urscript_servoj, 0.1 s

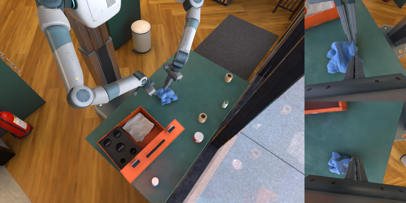R joints 55 30 -100 103 -133 49 13, 490 -16 39, 12 39 -91, -95 30 0, 6. L joints 63 30 -105 90 84 -46 -49, 514 61 38, -12 -39 -91, -95 30 0, 3. Torso joints 927. Base. Camera 920 -534 1103, -33 37 -87, 76 65 -1
servoj([0.9658, 0.5205, -1.7512, 1.8039, -2.3199, 0.8545, 0.2186]) # right
rq_move(243) # right
servoj([1.1020, 0.5257, -1.8339, 1.5769, 1.4632, -0.7954, -0.8633]) # left
rq_move(250) # left
set_torso([0.927])
set_base([0.000, 0.000, 0.0000])

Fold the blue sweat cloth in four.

servoj([1.0583, 0.5526, -1.7372, 1.8929, -2.2247, 0.9105, 0.1962]) # right
rq_move(241) # right
servoj([1.1824, 0.5587, -1.8170, 1.6755, 1.4764, -0.8478, -0.7742]) # left
rq_move(251) # left
set_base([0.000, 0.000, 0.0001])
